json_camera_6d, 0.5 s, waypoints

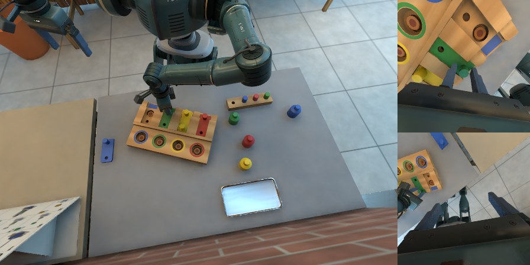R -401 -265 571, 3 39 92, -96 -25 13, 110. L -132 -101 770, 3 39 92, -27 -89 38, 32. Base. Camera 728, -3 -39 -92
{"right": {"position": [-0.401, -0.265, 0.571], "rotation": [-0.280, 0.888, -0.365, -0.960, -0.248, 0.133], "gripper": 0.110}, "left": {"position": [-0.132, -0.101, 0.770], "rotation": [-0.963, 0.258, -0.075, -0.266, -0.886, 0.379], "gripper": 0.032}, "base": [0.000, 0.000, 0.000]}

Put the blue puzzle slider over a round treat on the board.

{"right": {"position": [-0.397, -0.183, 0.604], "rotation": [-0.597, 0.747, -0.294, -0.802, -0.542, 0.251], "gripper": 0.060}, "left": {"position": [-0.116, -0.116, 0.724], "rotation": [-0.892, 0.427, -0.150, -0.452, -0.817, 0.357], "gripper": 0.032}, "base": [0.000, 0.000, 0.000]}
